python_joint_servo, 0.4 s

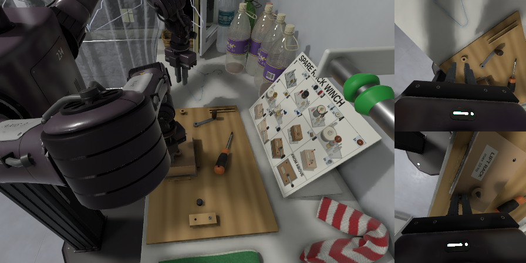R joints 111 22 -112 122 -68 9 -113, 357 -51 82, 0 0 -100, 86 51 0, 8. L joints 141 53 -139 121 -72 21 18, 415 271 155, 0 0 -100, 76 -65 0, 19. Torso joints 722. Base. Camera 411 -460 626, 6 69 -72, 100 -9 0
right.servo_j([1.941, 0.389, -1.963, 2.126, -1.180, 0.157, -1.970])
right.gripper.move(0.008)
left.servo_j([2.467, 0.933, -2.429, 2.106, -1.249, 0.374, 0.311])
left.gripper.move(0.019)
torso.move(0.722)
base.move(0.000, 0.000, 0.000)

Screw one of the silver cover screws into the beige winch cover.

right.servo_j([1.907, 0.396, -1.929, 2.119, -1.220, 0.144, -1.044])
right.gripper.move(0.000)
left.servo_j([2.467, 0.934, -2.430, 2.107, -1.249, 0.373, 0.311])
